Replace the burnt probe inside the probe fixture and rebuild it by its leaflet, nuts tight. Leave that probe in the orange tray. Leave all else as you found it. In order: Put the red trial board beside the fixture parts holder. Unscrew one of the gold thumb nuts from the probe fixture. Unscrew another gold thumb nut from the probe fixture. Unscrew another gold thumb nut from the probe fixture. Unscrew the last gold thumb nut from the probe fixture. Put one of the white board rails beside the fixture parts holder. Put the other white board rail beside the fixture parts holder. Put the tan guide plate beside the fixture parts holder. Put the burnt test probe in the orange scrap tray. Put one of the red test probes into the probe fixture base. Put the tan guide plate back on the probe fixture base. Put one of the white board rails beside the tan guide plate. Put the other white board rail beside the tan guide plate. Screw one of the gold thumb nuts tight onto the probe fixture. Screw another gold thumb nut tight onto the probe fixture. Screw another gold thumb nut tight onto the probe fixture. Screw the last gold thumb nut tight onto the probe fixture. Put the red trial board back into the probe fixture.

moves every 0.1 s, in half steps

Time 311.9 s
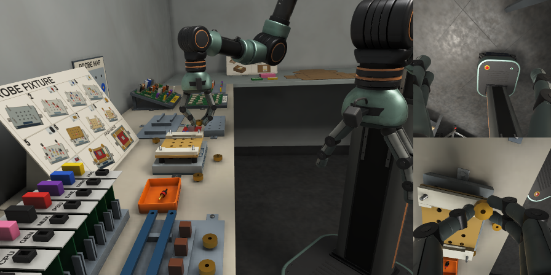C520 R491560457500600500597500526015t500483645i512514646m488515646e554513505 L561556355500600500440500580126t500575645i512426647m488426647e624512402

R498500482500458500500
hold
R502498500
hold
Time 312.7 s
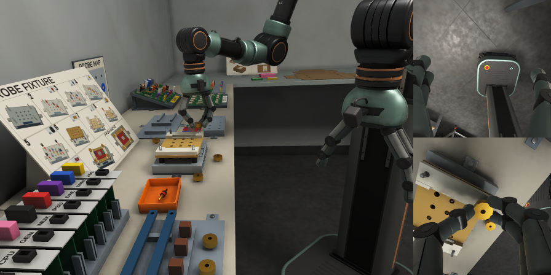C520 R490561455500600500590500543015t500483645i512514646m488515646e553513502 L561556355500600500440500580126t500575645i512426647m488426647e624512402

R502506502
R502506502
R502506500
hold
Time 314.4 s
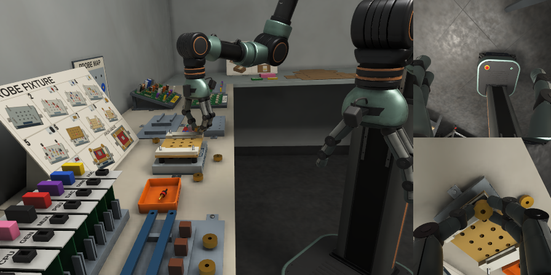C520 R490564455501600500576500435015t500483645i512514646m488515646e554513502 L561556355500600500440500580126t500575645i512426647m488426647e624512402

R502498504500616502500
R502498502500614500500
R502498502500616500500
R502498502500616500500
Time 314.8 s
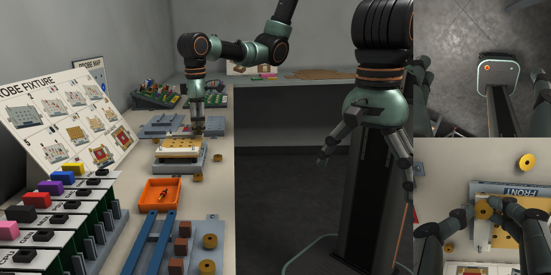C520 R491564455500600500490500400015t500483645i512514646m488515646e554513502 L561556355500600500440500580126t500575645i512426647m488426647e624512402

R504498501500616500500
R504498501500612500500
R504498501500616500500
R504498501500616500500
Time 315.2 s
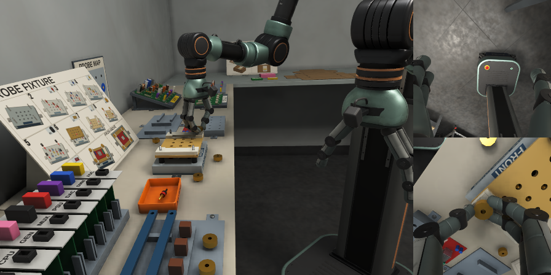C520 R491564455500600500420500440015t500483645i512514646m488515646e555513502 L561556355500600500440500580126t500575645i512426647m488426647e624512402

R504498499500616500500
R502498500500616500500
R502498500500616500500
R502498500500616500500
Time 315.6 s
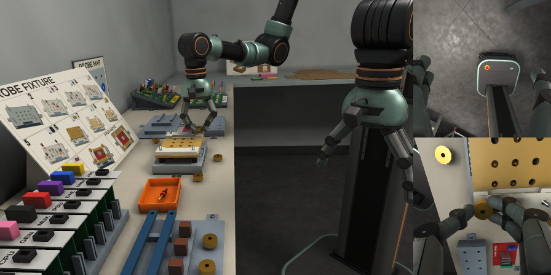C520 R491564455500600500401500510015t500483645i512514646m488515646e555513502 L561556355500600500440500580126t500575645i512426647m488426647e624512402

R502498500500614500500
R502498500500612500500
R502498500500612500500
R502496500500616500500
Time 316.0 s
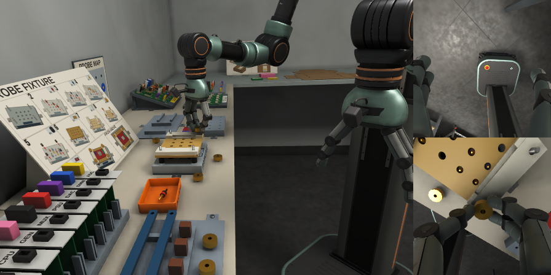C520 R491564454500600500441500581015t500483645i512514646m488515646e555513502 L561556355500600500440500580126t500575645i512426647m488426647e624512402

R502496500500614500500
R500498500500612500500
R500498500500614500500
R500496502500614500500
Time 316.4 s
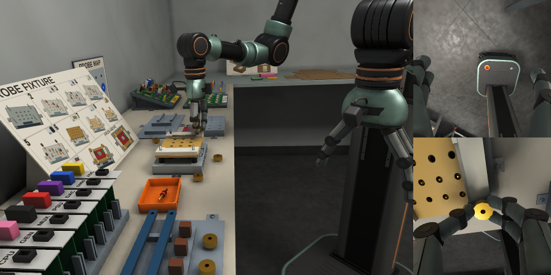C520 R490564454500600500531500595015t500483645i512514646m488515646e554513501 L561556355500600500440500580126t500575645i512426647m488426647e624512402

R500496502500606500500
R502498502500568500500
hold
R502496500
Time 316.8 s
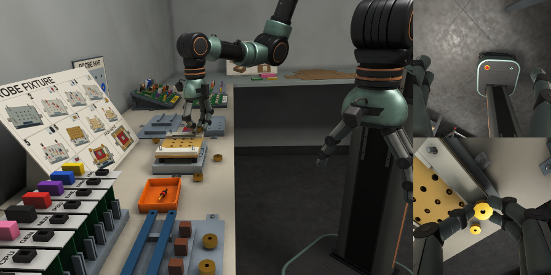C520 R490564455501600500566500575015t500483645i512514646m488515646e554513502 L561556355500600500440500580126t500575645i512426647m488426647e624512402

hold
Rt500510496i500492497m500492497
Rt500503499i500497499m500497499
Rt500499500i500501500m500501500
Rt500498500i500502500m500502500
R502498500500498502500t500497500i500503500m500503500
R502498500500490502500t500497500i500503500m500503500
R502498502500474500500t500498500
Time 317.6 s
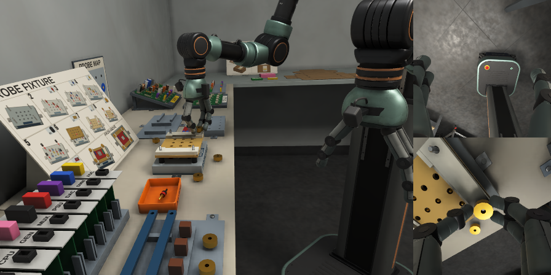C520 R490564454500600500563500578022t500479645i512518646m488518646e554513501 L561556355500600500440500580126t500575645i512426647m488426647e624512402

R502498502500440500500
R504498499500406500500i500502500m500501500
R504498499500388500500i500502500m500501500
R504498501500384500500t500499500i500502500m500502500
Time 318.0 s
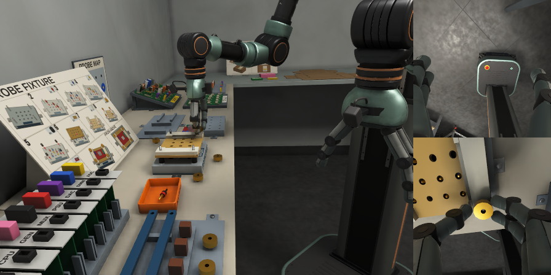C520 R490564454500600500509500600024t500478645i512520646m488520646e554513501 L561556355500600500440500580126t500575645i512426647m488426647e624512402

R504498501500382500500i500502500
R504498501500386500500
R504498501500384500500
R504498501500386500500
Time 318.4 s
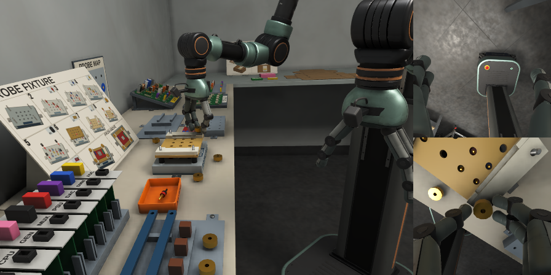C520 R491564455500600500439500579027t500478645i512521646m488521646e555513502 L561556355500600500440500580126t500575645i512426647m488426647e624512402

R502498502500384500500
R502498502500384500500
R502498502500384500500
R502498502500384500500
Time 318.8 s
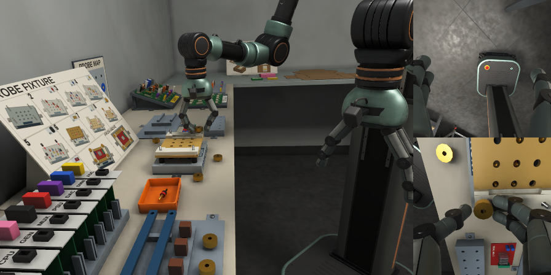C520 R491564455500600500400500497027t500478645i512521646m488521646e555513502 L561556355500600500440500580126t500575645i512426647m488426647e624512402

R502498504500382500500
R501496504500382500500
R500496502500384500500
R500498500500386500500
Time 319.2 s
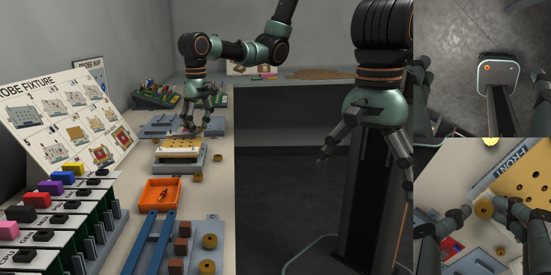C520 R491563455500600500437500422027t500478645i512521646m488521646e555513502 L561556355500600500440500580126t500575645i512426647m488426647e624512402

R500498500500384500500
R500498500500386500500
R500498502500384500500
R500498502500384500500
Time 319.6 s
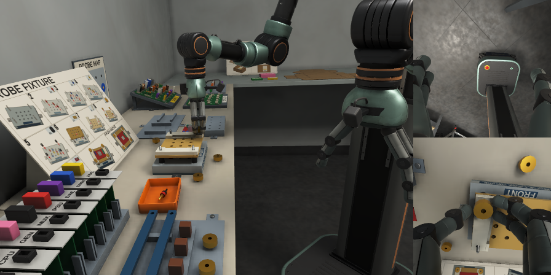C520 R490564455500600500517500401027t500478645i512521646m488521646e554513502 L561556355500600500440500580126t500575645i512426647m488426647e624512402

R502498500500386500500
R502498498500384500500
R502498498500386500500
R500498500500386500500
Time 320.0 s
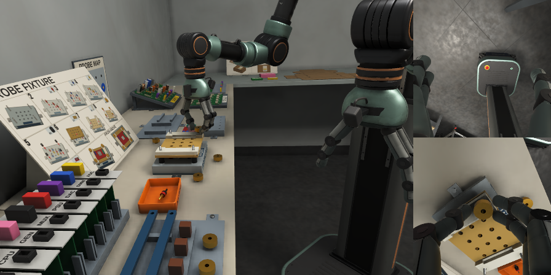C520 R490564455500600500585500447027t500478645i512521646m488521646e554513502 L561556355500600500440500580126t500575645i512426647m488426647e624512402

R502498500500386500500
R502496500500384500500
R502496500498386500500
R502498500498418500500
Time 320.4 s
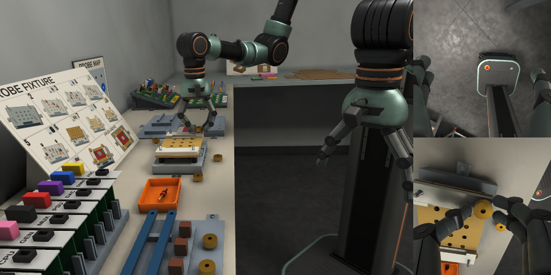C520 R490563455500600500596500528027t500478645i512521646m488521646e554513502 L561556355500600500440500580126t500575645i512426647m488426647e624512402

R502498500500462502500
hold
R502498500500500500500
hold
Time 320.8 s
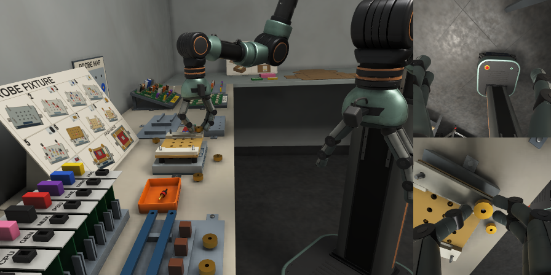C520 R490564455500600500590500543027t500478645i512521646m488521646e554513502 L561556355500600500440500580126t500575645i512426647m488426647e624512402

Rt500501500i500499500m500499500
Rt500504500i500496500m500496500
hold
Rt500504500i500496500m500496500
R502498502500502500500t500501500i500500501m500499500
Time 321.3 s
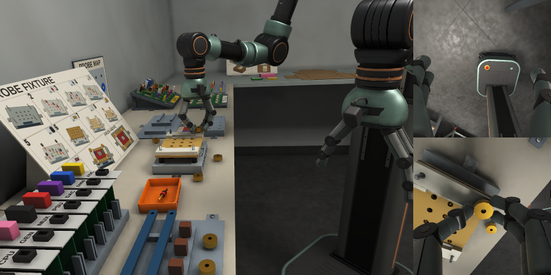C520 R490564455500600500590500543020t500481645i512518646m488518646e554513502 L561556355500600500440500580126t500575645i512426647m488426647e624512402

R502498502500508500500t500509497i500494498m500494498
R502498502500518500500t500518492i500487495m500487495
R502498502500548500500t500525488i500481492m500481492
R502498502500586500500i500483493
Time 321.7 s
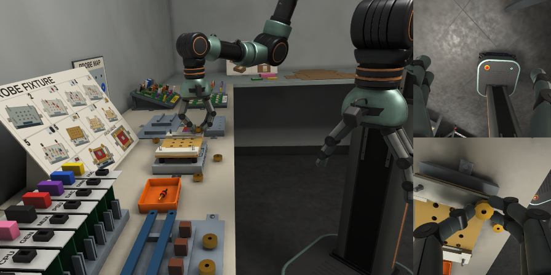C520 R490564455500600500598500519015t500484644i512515645m488517646e554513502 L561556355500600500440500580126t500575645i512426647m488426647e624512402

R504496501500608500500t500524488i500483493m500480492
R504496501500616500500t500517492i500488495m500484494
R504496499500616500500t500516493i500490496m500485495
R504496499500616500500
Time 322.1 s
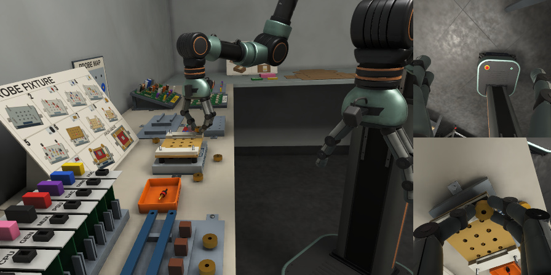C520 R490564455500600500580500439015t500484644i512515645m488517646e554513502 L561556355500600500440500580126t500575645i512426647m488426647e624512402

R502496500500614500500t500517493i500489496
R502496500500616500500t500519492i500488496m500483494
R502498500500614502500t500517493i500489496m500484494
R502498500500616502500t500519491i500487495m500482493
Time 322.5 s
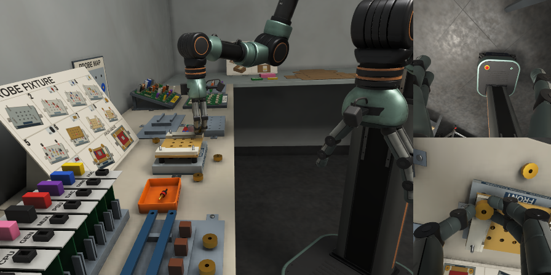C520 R491564455500600500507500400015t500484645i512515646m488517646e554513503 L561556355500600500440500580126t500575645i512426647m488426647e624512402

R502498500500618500500t500521490i500485494m500480492
R502498500500614500500
R502496500500616500500
R502498500500616500500i500486495m500481493
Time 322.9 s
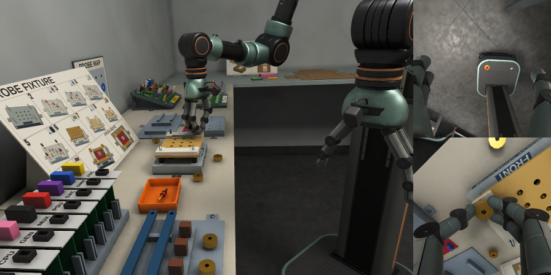C520 R491564455500600500438500422015t500484645i512515646m488517646e555513502 L561556355500600500440500580126t500575645i512426647m488426647e624512402

R500498500500616500500t500520491i500487495m500482493
R500496502500614500500
R500498502500616500500t500519491i500488495m500483493
R500498502500616500500
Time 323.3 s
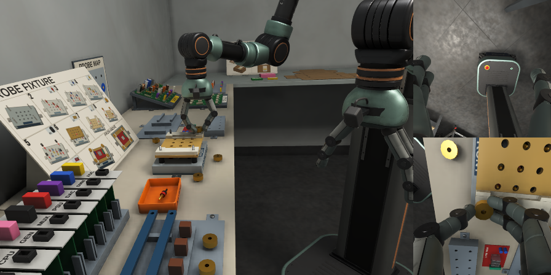C520 R491564454500600500400500506015t500484645i512515646m488517646e555513502 L561556355500600500440500580126t500575645i512426647m488426647e624512402

R502498502500614500500
R502498502500614500500
R502498502500616500500
R502498502500616500500
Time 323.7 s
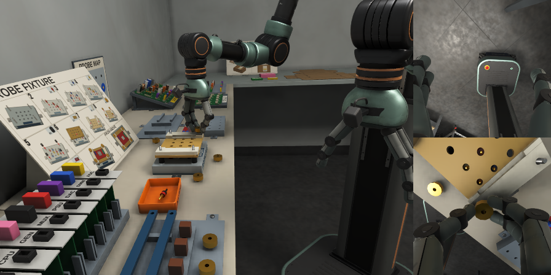C520 R491564454500600500438500579015t500484645i512515646m488517646e555513502 L561556355500600500440500580126t500575645i512426647m488426647e624512402

R502498502500618500500
R502498502500614498500
R502498502500614498500
R502498502500616500500
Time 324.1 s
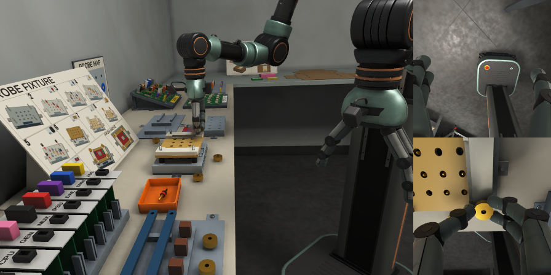C520 R490564454500600500507500600015t500484645i512515646m488517646e554513501 L561556355500600500440500580126t500575645i512426647m488426647e624512402

R502498502500616500500
R502498502500594500500
R504496501500552500500
R504496501500516500500
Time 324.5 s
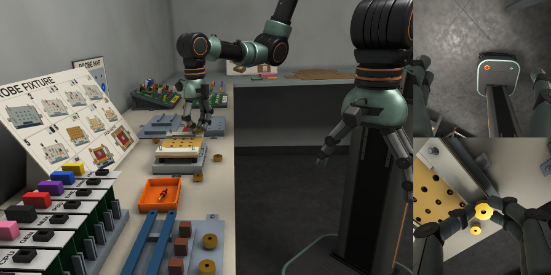C520 R490564455500600500565500576015t500484645i512515646m488517646e554513502 L561556355500600500440500580126t500575645i512426647m488426647e624512402

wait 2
Rt500511496i500494498m500490497
Rt500501500i500499500m500499500
R504498499500498500500t500499500i500501500m500501500
R504498499500496500500t500498500i500503500m500503500
R504498499500488500500t500498500i500503500m500503500
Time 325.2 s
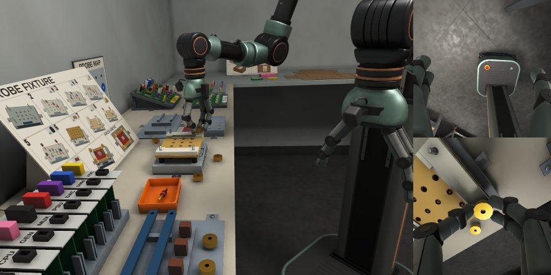C520 R490564455500600500565500576019t500481645i512516646m488519646e554513502 L561556355500600500440500580126t500575645i512426647m488426647e624512402

R502498500500474500500
R502498500500440500500t500499499
R504498499500406502500
R504498499500390502500
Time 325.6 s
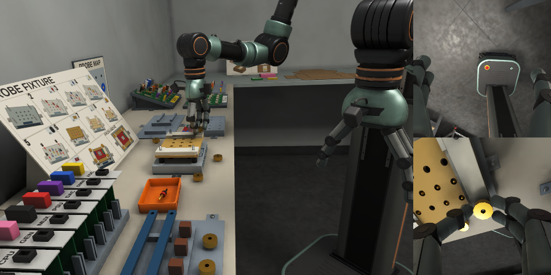C520 R490564454500600500528500596023t500479645i512518646m488521647e554513501 L561556355500600500440500580126t500575645i512426647m488426647e624512402

R504498501500386500500
R504496501500384500500i500502500
R502498502500384500500t500499501
R502498502500384500500i500502500
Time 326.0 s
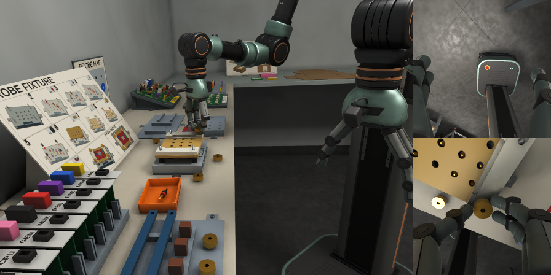C520 R491564455500600500457500590024t500479645i512519646m488521647e555513502 L561556355500600500440500580126t500575645i512426647m488426647e624512402

R502498502500384500500t500499501i500502500m500501500
R504498501500384500500t500499500
R504498501500386500500
R502498502500384500500
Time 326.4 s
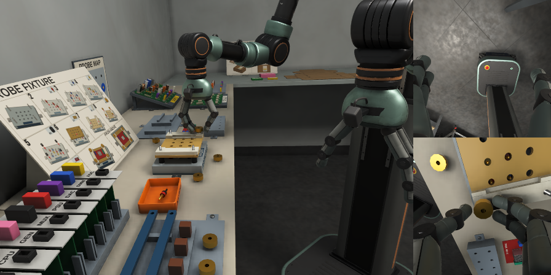C520 R491564455500600500401500517027t500478645i512521646m488521647e555513502 L561556355500600500440500580126t500575645i512426647m488426647e624512402

R500498502500386500500
R500498502500384500500
R500498502500384500500
R502498502500384500500
